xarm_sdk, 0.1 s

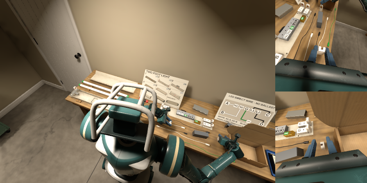R 439 -616 76, 76 3 -65, 5 -100 1, 34. L 367 -197 134, 5 -75 -66, -100 -7 1, 25. Base. Camera -159 -112 1050, 61 23 -76, 37 -93 1
right.set_servo_cartesian([439.4, -616.4, 75.7, 178.8, -49.4, 3.5])
right.set_gripper_position(259)
left.set_servo_cartesian([366.6, -196.5, 133.8, 179.1, -48.4, -85.3])
left.set_gripper_position(190)
base.move(0.0, 0.0, 0.0)

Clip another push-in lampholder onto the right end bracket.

right.set_servo_cartesian([439.4, -616.5, 71.9, 179.1, -49.3, 3.0])
left.set_gripper_position(0)
base.move(-0.1, -0.1, 0.0)
